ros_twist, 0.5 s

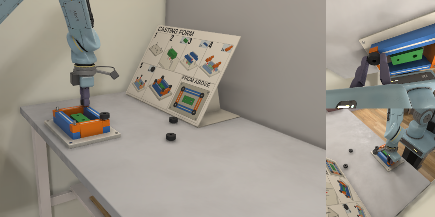R 495 120 70, 0 0 -100, -14 -99 0, 27. Camera 87 -837 390, 57 76 -31, 81 -59 4

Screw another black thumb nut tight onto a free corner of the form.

twist: {linear: {x: -0.019, y: 0.018, z: 0.000}, angular: {x: 0.00, y: 0.00, z: -2.08}}
gripper: {position: 0.000}
